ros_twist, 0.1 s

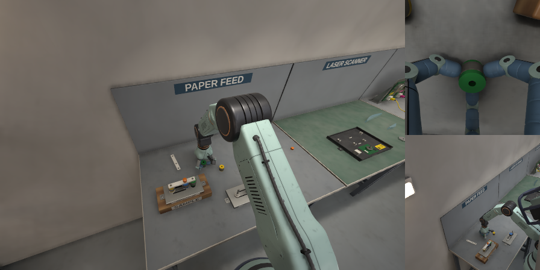R 555 38 869, 0 0 -100, 26 97 0, 30, tips 0 -24 132, 20 12 132, -19 11 132. Base. Camera 49 187 1571, 71 -20 -67, -27 -96 0

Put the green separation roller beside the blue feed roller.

twist: {linear: {x: 0.000, y: 0.000, z: 0.000}, angular: {x: 0.00, y: 0.00, z: 0.00}}
gripper: {position: 0.010}
thumb: {thumb_x: 0.000, thumb_y: 0.075, thumb_z: -0.056}
index: {index_x: -0.112, index_y: -0.063, index_z: -0.075}
middle: {middle_x: 0.112, middle_y: -0.073, middle_z: -0.072}
cmd_vel: {linear: {x: 0.000, y: 0.000}, angular: {z: 0.00}}
